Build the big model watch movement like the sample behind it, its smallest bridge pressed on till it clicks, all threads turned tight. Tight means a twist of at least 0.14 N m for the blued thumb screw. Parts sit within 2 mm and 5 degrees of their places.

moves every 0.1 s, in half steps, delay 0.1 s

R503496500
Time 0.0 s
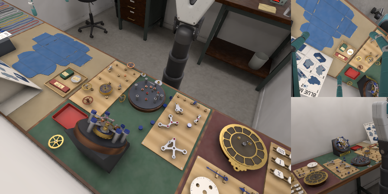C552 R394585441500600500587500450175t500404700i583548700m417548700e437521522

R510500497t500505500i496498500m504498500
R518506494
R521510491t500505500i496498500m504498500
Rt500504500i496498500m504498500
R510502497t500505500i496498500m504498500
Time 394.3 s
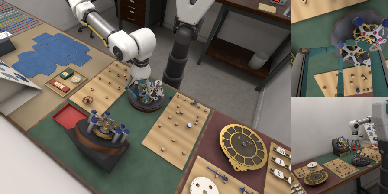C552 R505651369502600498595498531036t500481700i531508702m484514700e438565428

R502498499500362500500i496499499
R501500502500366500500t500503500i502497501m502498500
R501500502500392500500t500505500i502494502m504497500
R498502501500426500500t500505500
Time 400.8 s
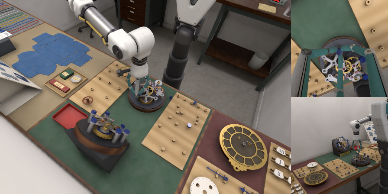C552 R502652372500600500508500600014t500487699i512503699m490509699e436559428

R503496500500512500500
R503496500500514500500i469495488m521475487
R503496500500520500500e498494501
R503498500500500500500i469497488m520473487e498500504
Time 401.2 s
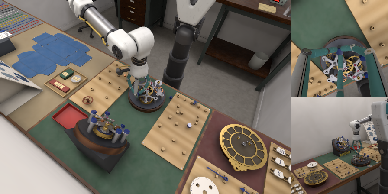C552 R502652372500600500515500599013t500487699i512503699m490510699e436560428

hold
Ri468498487m520471486
hold
Ri468499487m520471486
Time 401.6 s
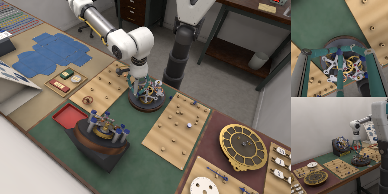C552 R502652372500600500513500599013t500487699i512503699m489510699e436559428

hold
R504498502500508500500i468500488m519470486
R504498502498520501500
R504498499498522501500i470496488m519470486
R504498499498518501500
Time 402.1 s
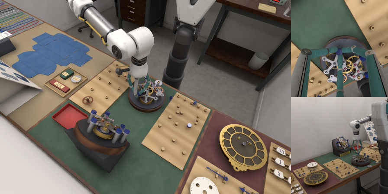C552 R502652373500600500516500599014t500487699i509507699m489509699e436560428

R500498500501510502500t500522491i496486496m522475486
Rt500520493i502486499m524502493
Ri501487499
Rt500494502i514499509m502514505
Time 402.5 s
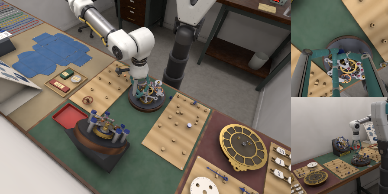C552 R502652371500600499524501597010t500492697i488502690m492489694e436560428

Rm503513505
Rm504512504
Rm507511503
Rt500507498i503495501m512507498
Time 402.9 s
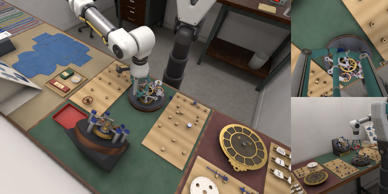C552 R503651372500600499524501597011t500487699i491501694m491491698e436560428

R501498502500500500500t500516495i493489496m522501492
Rt500523491i485485490m530497486
hold
Rt500513495i491488494m524500492
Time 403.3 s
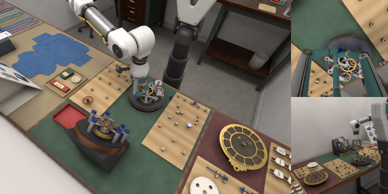C552 R502650371500600499524501597008t500491698i490501695m493490697e436560429

Rm524502492
R504498505t500502500i501493499m515506497
R504490505t500493503i511499504m504512502
R502482503501504502500i510500504m501504501
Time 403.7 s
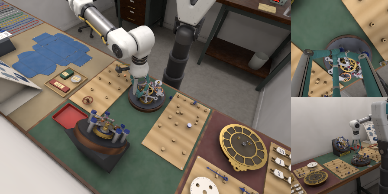C552 R502650371500600499524501597007t500495696i489501695m492490698e436560428

R504476502501516502500i512501503m499505501
R504476502503530500500t500495502i515503502m496507501
R504480505503538500500t500492502i519507502m491510501
R503488508503538500500t500498501i510504501m500511501
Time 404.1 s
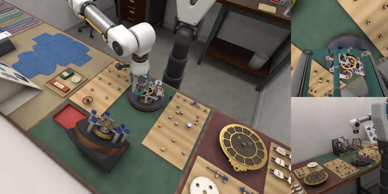C552 R502647372500600500533500594007t500489699i505503699m488496699e436559428

Rt500494500i509505500m497511500
R502498506t500494500i506503500m498509500
Ri504503500
Rt500498500i502501500
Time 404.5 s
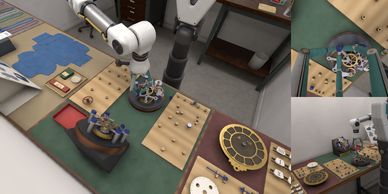C552 R502646373500600501545499589025t500481700i516509699m484509700e436559428

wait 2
R503500500
R503504500
R503510500498500501500
R501512502
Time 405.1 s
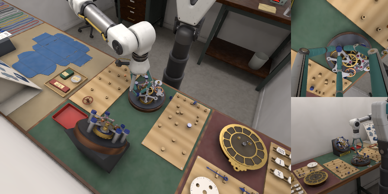C552 R502647373500600501546499589027t500480700i517510699m483510700e436559429

R501514502
R501514502
R503514500
R503514500
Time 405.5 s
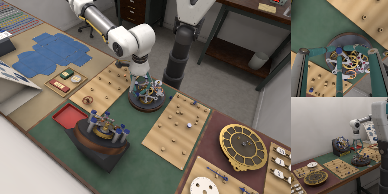C552 R502649373500600500546500589027t500480700i517510699m483510700e436560429

R504510499
R503508500
R503506500
hold
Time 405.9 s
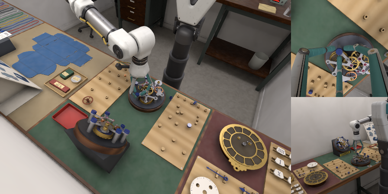C552 R502651373500600500546500589027t500480700i517510699m483510700e436562429

R503504500
R503498500
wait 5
Rt500502500i499499500m501500500
Rt500506498i494497498m507496498
Rt500515495i481489493m519489493
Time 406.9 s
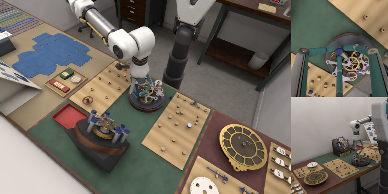C552 R502651373500600500546500589026t500481700i517510699m483510700e436562429

Rt500524490i470483486m530483486
Rt500499501i501501501m500500501
Rt500509498i488493496m514492495
Rt500520492i475485488m527484487
Rt500527488i466481482m535479481
hold
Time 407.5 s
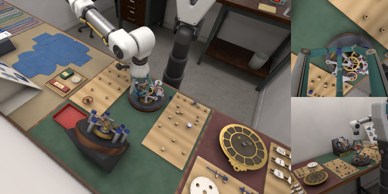C552 R502651373500600500546500589014t500486698i511506698m489507698e436562429

hold
Rt500525490i468481483
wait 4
R504496502
hold
hold
R504496502500508500500
R504496502500516500500i467482483m533478482
R504496502500522500500
R504496502500524500500
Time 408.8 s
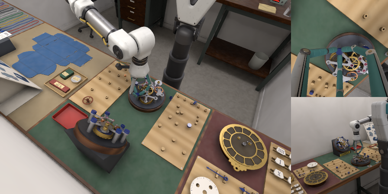C552 R502651373500600500549500587013t500487698i511506698m489507698e436562429

R504496502500524500500
R504496502500524500500
R504496502500526500500i465484483m531476482
R502496503500526500500
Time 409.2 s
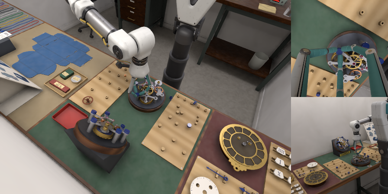C552 R502651373500600500559500581013t500487698i512504698m491508698e436563429

R502496503500526500500i464486482m529475482
R501496502498524501500
R502496503498520501500i463488482m527473482
R502496503500516500500
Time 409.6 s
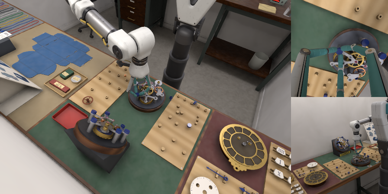C552 R502651372500600500569500572014t500486698i513503698m492509698e436564430

R502496503500512500500i461489482m526472482
R503498500500496500500
Ri461491482m526471482
hold
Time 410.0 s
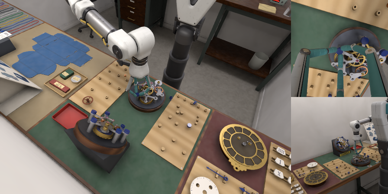C552 R502651372500600500574500568014t500487698i513503698m491509698e436564430

hold
Ri460492482m526471482
Rt500514495i478493492m516485492
Rt500501500i498499500m502498500
Rt500499500i501500500m499500500
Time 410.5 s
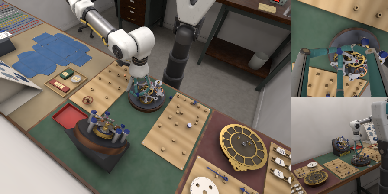C552 R502651372500600500571500570014t500486698i513503698m491508698e436564430

Rt500499500i501501500m498500500
R501498502
hold
R506490501
R510476497500498500500
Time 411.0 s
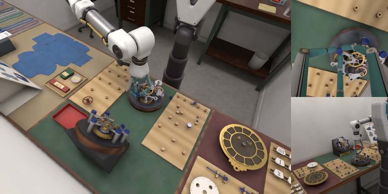C552 R502651373500600500571500570019t500484698i516504698m488509699e436564430

R521466491500486500500
R536470485500466500500t500501499
R553480477500444500500t500499500i501502500m497501500
R568490470498426501500t500497501i501504500m495501500
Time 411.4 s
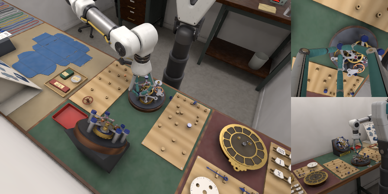C552 R505647371500600500564500577018t500485697i516504698m489509699e437563428

R580498464498412501500t500496502i501504501m495501501
R590502456498400501500i501503501
R598504453498390501500i501502501
R602506452500386500500
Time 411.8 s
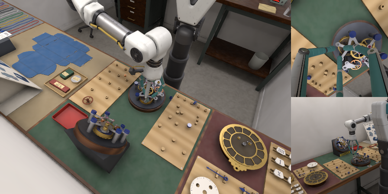C552 R517647365500600500522500597026t500481699i517509699m483510699e444562417

R603508454500384500500e576490419
R603508454500384500500
R602510452498382501500
R602514452498382501500
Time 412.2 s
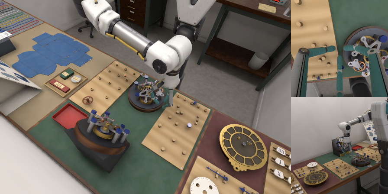C552 R533649357500600500461500592026t500481699i517509700m483510699e456561403

R602516452497382500500
R600518453499384498500
R594518455499388498500
R590516459499396498500
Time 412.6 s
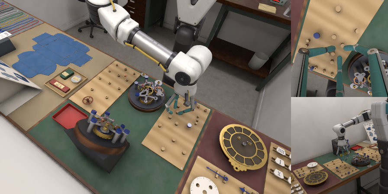C552 R548651350500600500414500551026t500481699i517509700m483510699e470561393

R579516465500408500500
R568514470498422501500
R551510478498440501500
R532506486499462498500
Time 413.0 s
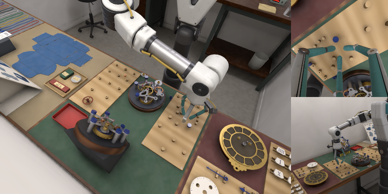C552 R560654344500600500400500505026t500481699i517509700m483510699e483561386

hold
R506500498
hold
hold
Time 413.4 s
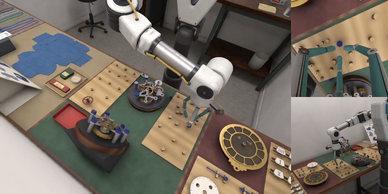C552 R563655342501600500400501492026t500481699i517509700m483510699e487561385

hold
R504504499498488501500
R506508495498474501500
R510512490498464501500
R511514489500460500500
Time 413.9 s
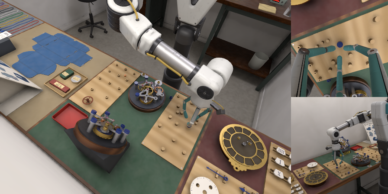C552 R563656342500600500401500485026t500481699i517509700m483510699e487561385

R511514489500458500500
R510516490500460500500
R507520492500470500500
R505524496
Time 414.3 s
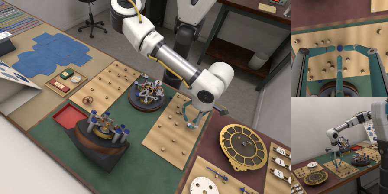C552 R564658340501600500407500464026t500481699i517509700m483510699e490562384

R504524499
R503520500i499500500m500499500
R503514500t500504499i494497498m506496498
R503510500t500501500i499499500m501499500
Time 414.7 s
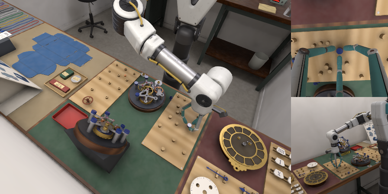C552 R565662340501600500409501459026t500481699i517509700m483510699e491564384

Rt500504499i495497499m504498499
Rt500499501i502501501m498501501
hold
Rt500501501i501501501m501500501
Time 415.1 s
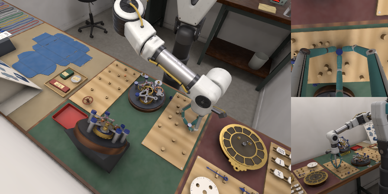C552 R565663340501600500409501459020t500483699i514508699m486508699e492565384

Rt500505500m504498500
Rt500506500
Rt500506500m504497500
Rt500503498i495497498m504497498
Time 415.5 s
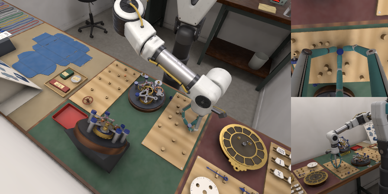C552 R565663340501600500409501459018t500486700i515509700m488508700e492565384

Rt500506497i489494496m509494496
Rt500510496i484491494m514491494
Rm514492494
Rt500507498i490495497m510495497
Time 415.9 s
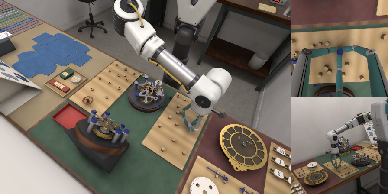C552 R565663339501600500409501459015t500487699i513508699m488506699e492565384

hold
hold
Ri490494496m511495496
hold
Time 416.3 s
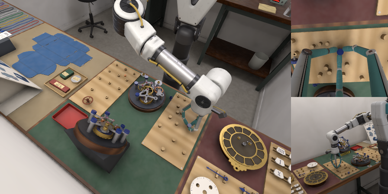C552 R565663340501600500409501459015t500488699i514508699m488507700e492565384

R501500502
hold
hold
R496486505498494501500
R491472512498486501500
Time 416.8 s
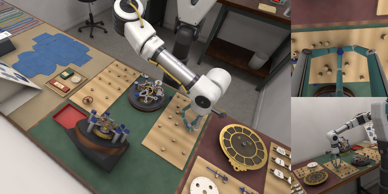C552 R565663340501600500409501459015t500488699i514508699m488507699e492565385

R478458527500468500500
R466452541499450498500
R448448557499430498500
R438448570499414498500
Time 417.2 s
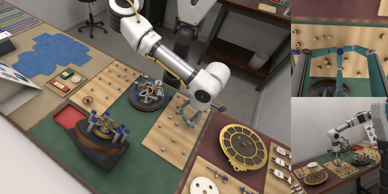C552 R562658342501600499415500447015t500488699i514508699m488507699e487561385

R426452584499402498500
R419460595499394498500i488494496m512495496
R414472601499392498500t500508497i487493495m514494494
R413482600497392500500t500509497i485492495m515493494
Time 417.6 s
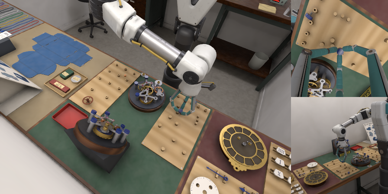C552 R551651354502600498450500413015t500488699i514508699m488507699e471554391

R421492594497400500500
R431496581497412500500
R444498568497428500500i485493494
R459498552499444498500
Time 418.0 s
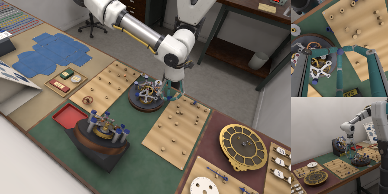C552 R538649369504600498503498400015t500488699i514508700m489507699e456549400

R476498534500464500500t500506498i489495496m510495496
R489498519
R498498507501492502500
hold
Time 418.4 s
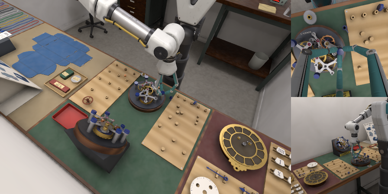C552 R532649376505600498527497404015t500488699i514508699m488507699e450547405

hold
hold
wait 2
R503498500502500499500
R503502500
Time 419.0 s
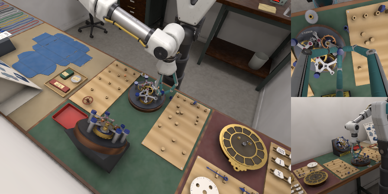C552 R532649376505600498529497404015t500488699i514508699m488507699e450547405

R503504500
R503506500
R503506500
R503506500
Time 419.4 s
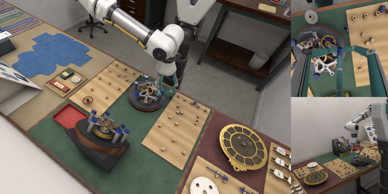C552 R532650376505600499529498404015t500488699i514508699m488507699e450548406

R503506500
R503504500
hold
hold
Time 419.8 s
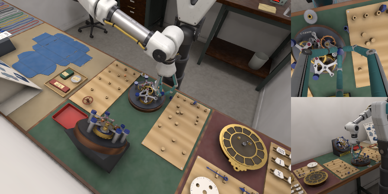C552 R532651376506600499529498404015t500488699i514508699m489507699e450549406

hold
R504500499499508506500t500509497i483493494m516493494
R509500498501522512500t500511497i481492493m518491493
R510500497503560510500i481491493
R508500497503598508500
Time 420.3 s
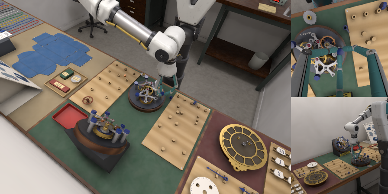C552 R532651376502600499523499403015t500488699i513508699m489507699e451549404

R506500498502628503500t500513495i479491492m521490491
R504500499501644502500t500516494i478490491m523489490
R504500499500650500500t500518493i475489489m526488488
R503500498498652501500
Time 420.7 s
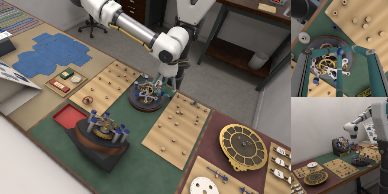C552 R533651376500600500459500409014t500488699i513507699m489507699e453552403

R503500498498652501500i475489490e491528514
R502500499498648501500t500517494
R502500499500622500500
R500500497500594500500
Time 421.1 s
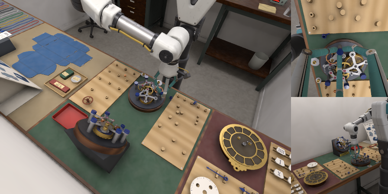C552 R533651376500600500406500467014t500488699i513507699m489507699e453557405

R500500497500570500500
R500500500500558500500
R500500500500552500500
R500500500500556500500
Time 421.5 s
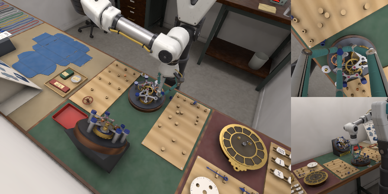C552 R533651375500600500400500506014t500488699i513508699m489507699e452560407

R500500500501580502500
R500500500501604502500
R500500500501604502500
R500500500498586501500
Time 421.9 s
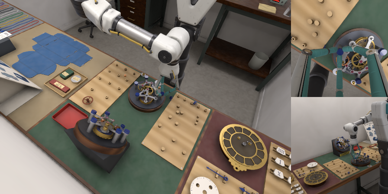C552 R533651375500600500412500548014t500488699i513508699m489507699e452563408

R498500501498566501500
R498500501500556500500
R498500501500552500500
R498500501500552500500
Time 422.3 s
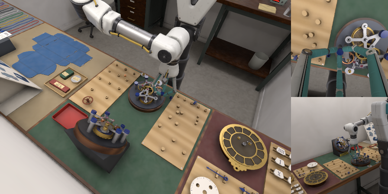C552 R533651375500600500436500577014t500488699i513508699m489507699e452567409

R500500503501550502500
R500500503501550502500
R500500503501550502500
R500500503500550500500
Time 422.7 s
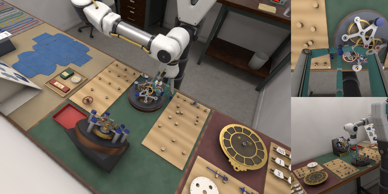C552 R533651375500600500459500591014t500488699i513508699m489507699e452569411

R500500503500550500500
R500500503500554500500
R500500503500580500500
R500500503501610502500
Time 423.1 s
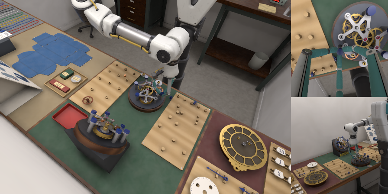C552 R533651375500600500487500599014t500488699i512508699m489507699e452572412

R501500504501634502500e503536518
R502500503500646500500
R502500503500650500500
R502500503500646500500t500512496i481492493m520491492
